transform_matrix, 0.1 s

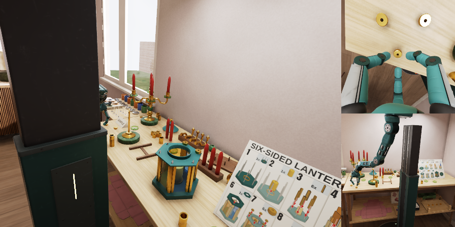R 384 -332 56, -1 0 -100, -97 24 0, 40, tips 0 -28 153, 25 14 152, -24 14 153. Base. Camera -698 135 544, 65 -69 -33, -70 -71 9
matrix: -0.240 -0.971 -0.006 0.384 -0.971 0.240 -0.002 -0.332 0.004 0.005 -1.000 0.056; gripper: 0.040; thumb: 0.000 -0.028 0.153; index: 0.025 0.014 0.152; middle: -0.024 0.014 0.153
base: 0.000 0.000 0.000

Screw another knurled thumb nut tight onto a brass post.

matrix: -0.232 -0.973 -0.006 0.383 -0.973 0.232 -0.003 -0.333 0.005 0.005 -1.000 0.052; thumb: 0.000 -0.029 0.153
